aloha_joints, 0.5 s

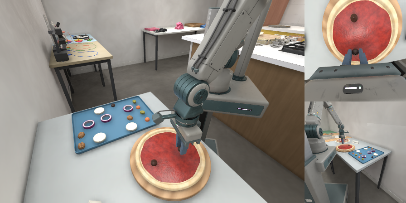R joints -8 34 -32 126 37 29 8, 438 -136 882, 1 -1 -100, -87 -49 0, 22. Torso joints 544. Base. Camera 771 -160 1285, -81 -19 -56, -22 98 -1
[-0.132, 0.586, -0.564, 2.197, 0.639, 0.511, 0.136, 0.20, 0.544, 0.000, 0.000, 0.000]

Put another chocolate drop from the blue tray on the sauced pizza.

[-0.236, 0.652, -0.573, 2.206, 0.769, 0.477, 0.309, 0.18, 0.544, 0.000, 0.000, 0.000]
